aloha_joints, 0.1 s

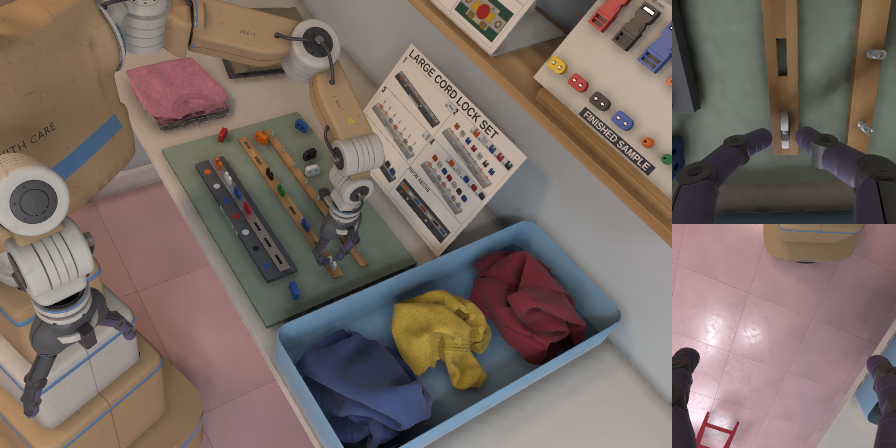R joints 121 11 -102 92 -84 29 79, 388 -130 350, 0 0 -100, 0 100 0, 126, tips 0 -74 146, 0 74 147. L joints 78 51 -111 74 -58 1 5, 386 451 44, 0 0 -100, 34 94 0, 17, tips 0 17 146, 0 -17 147. Torso joints 558. Base. Camera 812 -316 1153, -33 57 -75, 77 63 14
[1.364, 0.899, -1.946, 1.294, -1.009, 0.012, 0.083, 0.14, 0.000, 0.017, 0.146, 0.000, -0.017, 0.147, 2.111, 0.199, -1.779, 1.599, -1.462, 0.513, 1.374, 1.00, 0.000, -0.074, 0.146, 0.000, 0.074, 0.147, 0.558, 0.000, 0.000, 0.000]

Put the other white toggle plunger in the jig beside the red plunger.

[1.346, 0.888, -1.947, 1.275, -0.991, 0.011, 0.078, 0.14, 0.000, 0.017, 0.146, 0.000, -0.017, 0.147, 2.111, 0.199, -1.779, 1.600, -1.462, 0.513, 1.374, 1.00, 0.000, -0.074, 0.146, 0.000, 0.074, 0.147, 0.558, 0.000, 0.000, 0.000]
